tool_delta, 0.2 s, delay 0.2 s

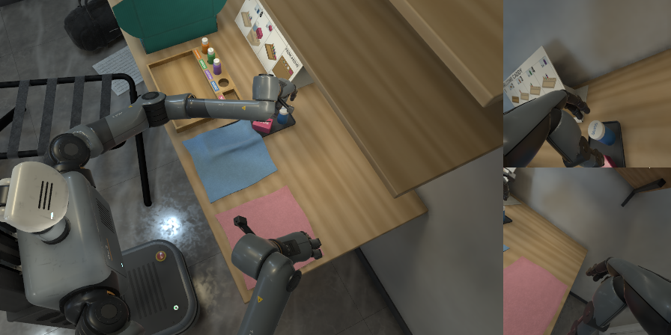R 110 944 222, 0 100 0, 93 0 37, 96, tips 17 -13 122, 29 106 123, 6 107 125, -18 107 121. L 127 1089 757, -1 100 0, -56 -1 -83, 71, tips 16 -3 123, 28 -91 125, 6 -91 125, -13 -40 66. Base. Camera 1207, 2 90 43, 100 -2 0

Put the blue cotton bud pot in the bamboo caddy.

R500500500 L503490528500500500468t500483500i498517500m500517500r500500500 B500500500
